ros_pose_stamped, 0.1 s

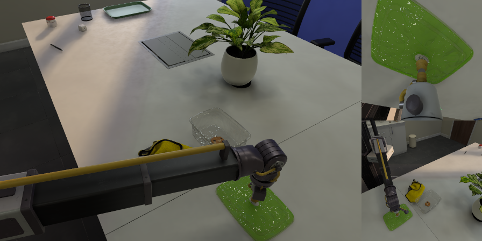R 480 -749 30, 0 0 -100, 0 -100 0, 40. Camera 3 -640 726, 73 18 -66, 24 -97 0
pose: {position: {x: 0.4798, y: -0.7489, z: 0.0299}, orientation: {x: -1.000, y: 0.000, z: 0.001, w: 0.000}}
gripper: {position: 0.0400}

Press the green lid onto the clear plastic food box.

pose: {position: {x: 0.4798, y: -0.7490, z: 0.0138}, orientation: {x: -1.000, y: 0.000, z: 0.000, w: 0.000}}
